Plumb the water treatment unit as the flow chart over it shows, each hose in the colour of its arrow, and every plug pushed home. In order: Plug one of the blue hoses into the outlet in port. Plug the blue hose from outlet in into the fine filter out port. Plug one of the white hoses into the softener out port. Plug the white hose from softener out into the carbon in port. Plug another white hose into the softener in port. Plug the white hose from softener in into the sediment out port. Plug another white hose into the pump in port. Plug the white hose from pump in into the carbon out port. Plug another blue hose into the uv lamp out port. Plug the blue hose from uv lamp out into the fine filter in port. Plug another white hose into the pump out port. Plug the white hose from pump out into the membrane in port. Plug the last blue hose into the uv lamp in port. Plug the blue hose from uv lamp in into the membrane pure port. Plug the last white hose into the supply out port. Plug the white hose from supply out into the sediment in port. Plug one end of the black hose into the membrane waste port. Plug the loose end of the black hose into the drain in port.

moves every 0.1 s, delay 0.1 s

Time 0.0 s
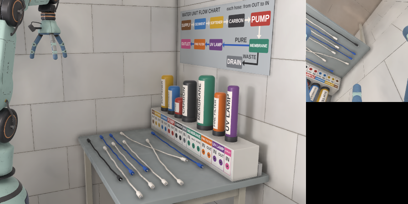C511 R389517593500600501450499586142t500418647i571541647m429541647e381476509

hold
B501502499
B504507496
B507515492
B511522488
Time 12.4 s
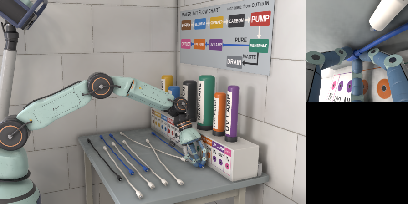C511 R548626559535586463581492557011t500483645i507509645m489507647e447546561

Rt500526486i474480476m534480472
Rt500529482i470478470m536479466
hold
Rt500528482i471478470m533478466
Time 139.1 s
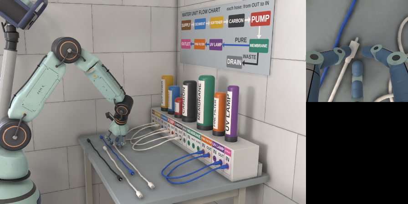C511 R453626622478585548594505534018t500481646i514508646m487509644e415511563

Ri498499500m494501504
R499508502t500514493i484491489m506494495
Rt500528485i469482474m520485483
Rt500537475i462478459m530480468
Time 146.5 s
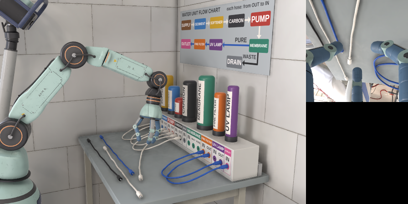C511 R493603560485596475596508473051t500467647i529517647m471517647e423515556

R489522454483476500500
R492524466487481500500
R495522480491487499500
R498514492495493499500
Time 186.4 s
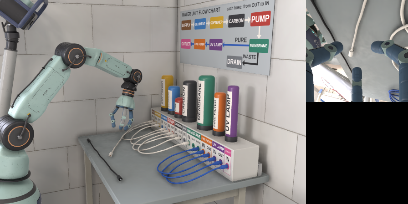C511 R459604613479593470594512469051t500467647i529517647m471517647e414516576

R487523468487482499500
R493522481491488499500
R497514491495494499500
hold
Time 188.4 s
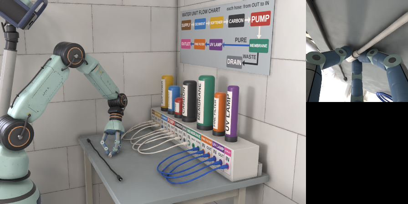C511 R453627591495585447600505498011t500483647i505507643m487507647e414516577

Rt500522488i484487486m525486480
Rt500534478i471480470m536479463
Rt500536474i468478464m537477459
Ri469478465m535477461
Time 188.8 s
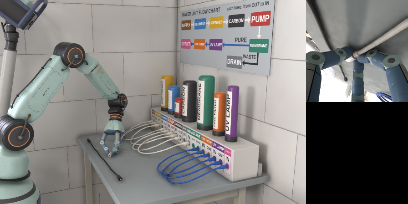C511 R452627591494584447600506498006t500484646i504507643m493507644e414516577

R502505499
Rt500534476
hold
R502498500500499499500
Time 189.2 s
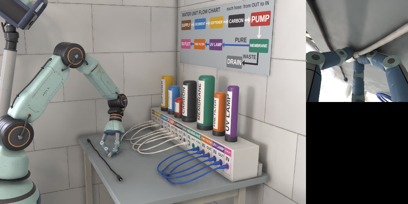C511 R452628591494584447600506498006t500485645i503507642m494507644e414516577

R503485501500497499500
R504471506501491500500t500532478i471478468m533477464
R507464514501481501500t500527483i475480476m528480472
R511466522500473502500t500526484i477481477m527480474
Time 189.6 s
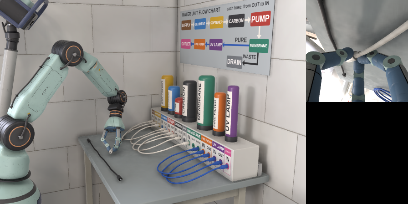C511 R454622592498585447600506505006t500485645i503507642m494508644e411513575

R514473528500471502500t500529481i474479473m530479469
R517480532500471502500t500532478i471478468m533477464
R518486534500471502500t500534476i469477465m534476461
R519491536500470502500t500532478i471478468m533477464
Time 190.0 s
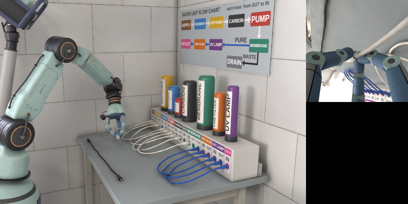C511 R460609604517585451589508545006t500485645i503507643m494507644e406510575

R520494537500470502500
R520497537500470502500t500533476i469477465m534476461
R520499537500470502500
R520501536499470502500
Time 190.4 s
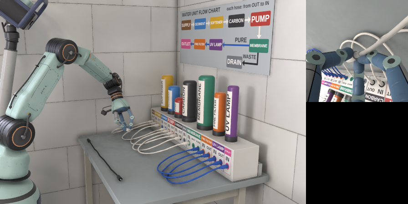C511 R469606620534586462560511579006t500485645i503507643m494508644e406512579

R521502535499470502500
R522503535499470501500
R523503535499470501500
R524505534499470501500
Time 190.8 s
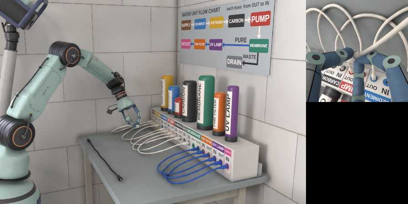C511 R478607636545586478520515597006t500485645i503507642m494508644e408516583

R525507533499470501500
R526510530499470501500
R528513528499470501500
R527515523499473500500
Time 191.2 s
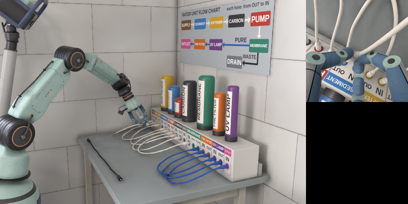C511 R488609651550587497476517595006t500485645i503507642m494508644e412521587

R522515515500481500500
R516512508500489500500
R508506503500495500500t500532478i471478468m533477464
Rt500527483i475480475m529480472
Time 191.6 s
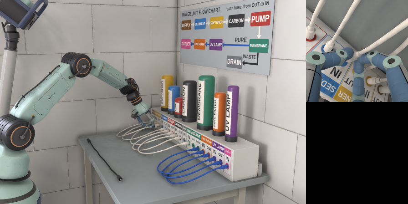C511 R498615659548587510449519584006t500485645i503507642m494508644e418528590

R500500499501500500500t500524486i478482480m526481477
hold
Rm526481476
hold
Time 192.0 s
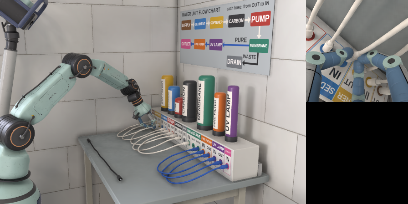C511 R498615659548587511447518583006t500485645i504507643m494507645e418528590

hold
R502501502501500498500
R505502504501500497500
R507503505501500497500t500525485
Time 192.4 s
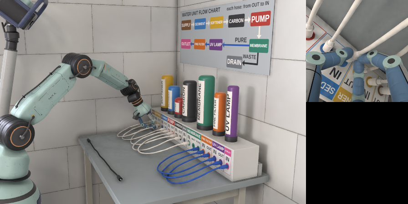C511 R499616660550586512448519583006t500485645i504507643m494507645e418528590

R508502505501500497500
R508501503
R506501502
R506500502
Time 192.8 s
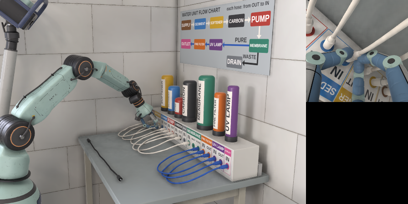C511 R502616662552584513448520583006t500485645i504507643m494507645e419530591

R505500502
R505500503
R506500503t500528482i475480474m529479471
R507500503t500531479i472478470m532478466
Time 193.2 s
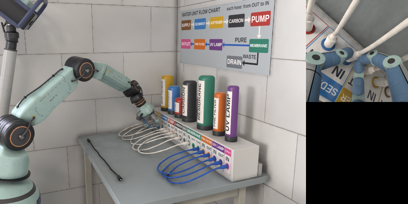C511 R504616663552584512449520584006t500485645i504507643m494507645e420532592

R508500503t500534476i469477465m534476461
R509500504
R511501504
R512501505
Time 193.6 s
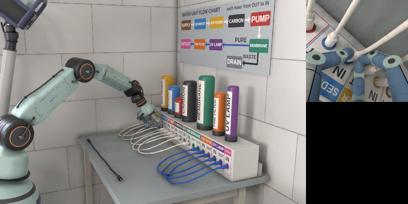C511 R505616663552585512449520584006t500486645i504508643m495508644e421533593

R511501505
hold
R510501505501499499500
hold
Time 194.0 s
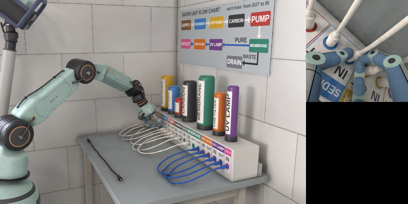C511 R506616663552585512449520584006t500486645i505508643m495508644e421535593

hold
R504501503t500530479i470479469m530478466
R500501501t500514491i486488487m514488485
R500501501t500492500i512503501m489503499
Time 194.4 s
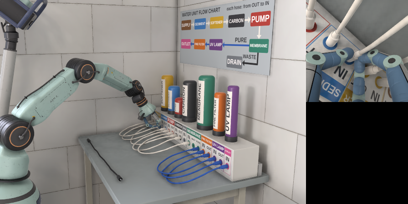C511 R505616663552584513449519584006t500486644i505508643m495508644e421534593

R499499500t500481502i523510504m477509502
R494492497t500480503i524510505
R485485490500502500500i521508503
R476478477501508500500t500496501i509503501m490504502
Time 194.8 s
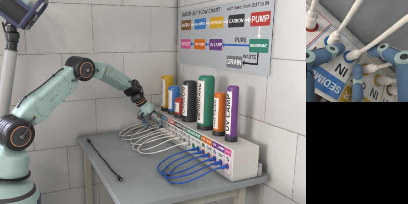C511 R504614662553584513449519584044t500468647i524516646m476515646e420531592

R471476464501514501500i502500501m496501501
R471479454501518501500i499499500m499500500
R474484448501520501500
R477488445501521500500
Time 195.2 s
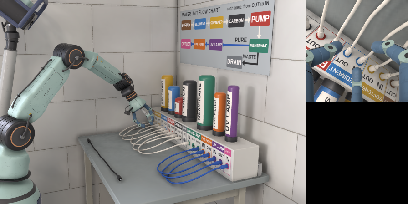C511 R492605645554584504467517593052t500466647i529517647m471517647e412518582

R479492444501521500500
R480494443501521501500
R482496442501521501500
R483497441501521500500
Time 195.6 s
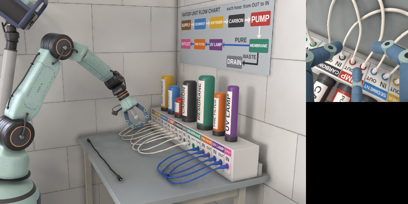C511 R484602621553585490496514599051t500466647i529516646m471517646e404507570

R484498441501521500500
R484499441501521500500
R485501442501521500500
R485501441501522500500
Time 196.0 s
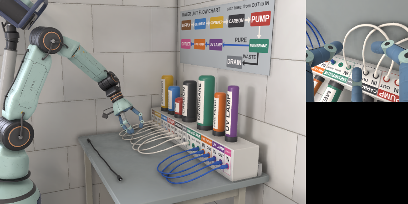C511 R477601595548585477526511596051t500466647i529516646m471517646e397501559

R486502441501521499500
R486503441500521499500
R486505442500521499500
R487507442501521499500
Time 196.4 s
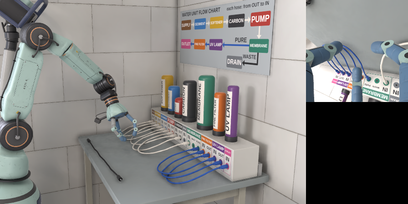C511 R471602570540585465554509584051t500466647i529516646m471517646e390497551

R488510442501521499500
R489515443500521499500
R491520447500520499500
R495522462500515499500
